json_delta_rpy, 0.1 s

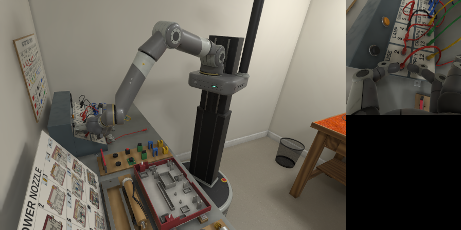R 699 -300 115, 5 -79 -61, -87 26 -41, 16, tips 0 -20 158, 30 125 157, 0 19 160, -30 125 156. Base. Camera 1078 494 609, -73 -54 -43, -62 79 6

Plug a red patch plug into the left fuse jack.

{"arm": {"position": {"x": -0.4, "y": -0.6, "z": 0.8}, "rotation": {"roll": 3.5, "pitch": -1.6, "yaw": 0.1}}}
